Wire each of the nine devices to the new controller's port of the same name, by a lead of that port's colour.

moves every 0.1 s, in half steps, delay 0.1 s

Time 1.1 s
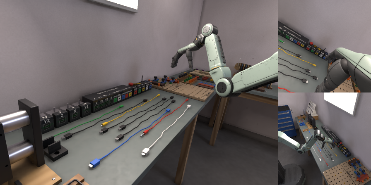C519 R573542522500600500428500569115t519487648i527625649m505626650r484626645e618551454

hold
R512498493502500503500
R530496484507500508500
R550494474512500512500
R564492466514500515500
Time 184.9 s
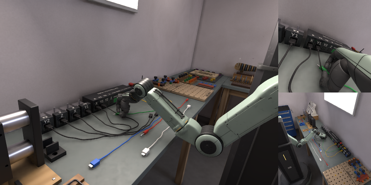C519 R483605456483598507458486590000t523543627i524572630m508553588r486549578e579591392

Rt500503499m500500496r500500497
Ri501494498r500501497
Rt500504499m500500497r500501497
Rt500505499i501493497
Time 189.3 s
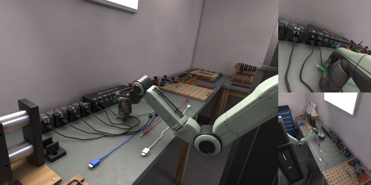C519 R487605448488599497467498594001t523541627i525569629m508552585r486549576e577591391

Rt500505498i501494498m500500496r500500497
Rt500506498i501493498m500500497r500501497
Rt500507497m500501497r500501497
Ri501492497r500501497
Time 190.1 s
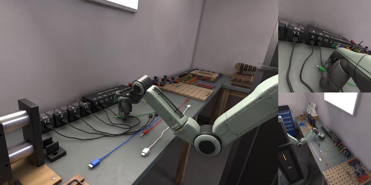C519 R487605448488599497467499594000t523542628i525568630m508554578r486551569e577590391

R503454512500510500500t501510496i502490495
R503460524500518500500m500500499
R503478540500532500500
R503492552500542500500
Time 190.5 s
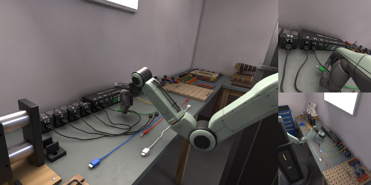C519 R487596452488599498477499597000t523542628i525568631m508554576r486551568e572587393

R504498553499546498500
R504498553500546500500
R503500555500546500500
R503500555500546500500
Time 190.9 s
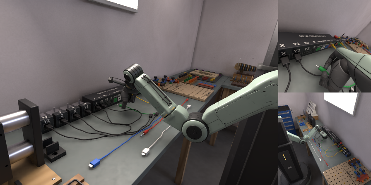C519 R488596464488599502512500599000t523542628i525568631m508554576r486551568e565581398

R502498553500546500500
R503500552500544500500
R500502547500540500500
R491504538500532500500
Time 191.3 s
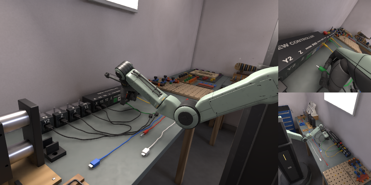C519 R489596476489599505546500589000t523542628i525568631m508554576r486551568e557570405

R482508532502518499500
R475512529
R472514524
R475512517
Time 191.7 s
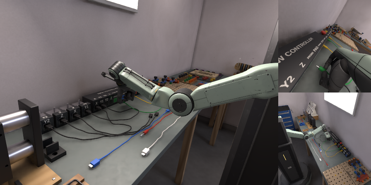C519 R484598483490599507556500583000t522542628i525568631m508554576r486551568e551560410

R486508508
hold
hold
R500498500
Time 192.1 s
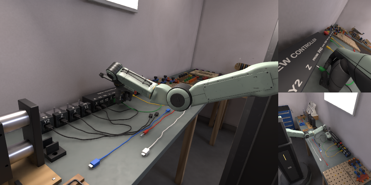C519 R482600485490599507555500583000t522542628i525568631m508554576r486551568e548555412

R497500499
R495498499501498502500
R493496497501496502500
R496496498
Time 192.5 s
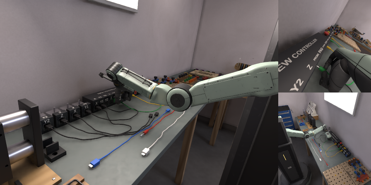C519 R481600485489599507555500584000t522542628i525568631m508554576r486551568e548555412

hold
hold
hold
R497500502
R491502505500498500500
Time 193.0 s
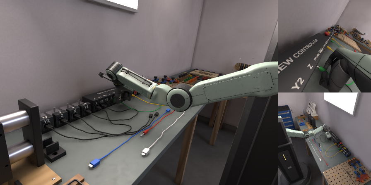C519 R480599485489599507554500584000t522542628i525568631m508554576r486551568e548555411

R488500507
R486498508
hold
hold
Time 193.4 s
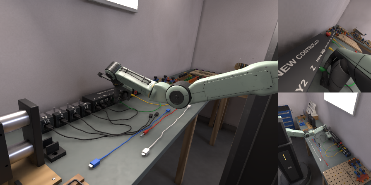C519 R479600486489599507553500585000t521542628i525568631m508554576r486551568e547553412

hold
R492500502501502502500t503516492i503484490m500500501r500500501
R487500506501504502500t504523486i505477484
R482498509502504503500t505524486i505476483
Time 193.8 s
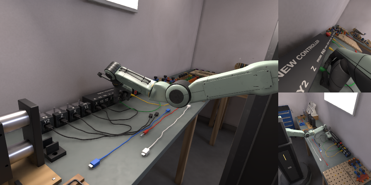C519 R478600486489599508555500584000t521543628i526568631m508554576r486551568e547552412

R477498509502504503500i504475483r500500499
R476498510502504503500m500500499
R474498511
R480500510501500502500
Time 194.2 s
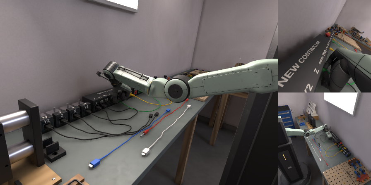C519 R476599487488599509558500582000t518544627i525568631m508554576r486551568e545547413

hold
hold
R489500505499496498500
R496498500498494497500
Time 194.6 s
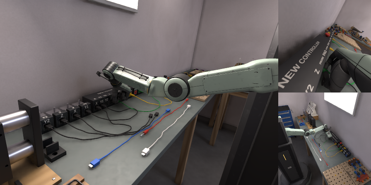C519 R476599487487599510558500581000t517544627i525568631m508554576r486551567e544546413

R502498499497494495500
R507498496497494495500
hold
hold
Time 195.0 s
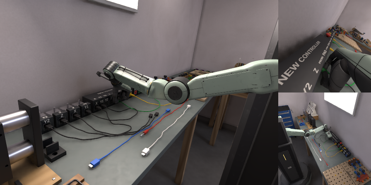C519 R477599487489599508555500583000t520543628i525567631m508554576r486551567e545548413

hold
Rt502513494i502487493
R502498496t499500500i500499500
R502496496t500499500i500501500
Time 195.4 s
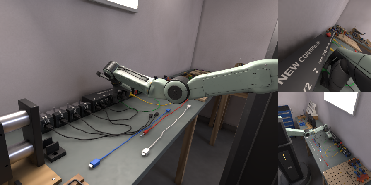C519 R477599487489599507555500583000t520542629i525568632m508554576r486551567e545548413

R505494497
R512474493t500500499i500500499
R521456488500496500500t500499499i500501499
R527464483501484495500t501495500i499506500m500499505r500498504
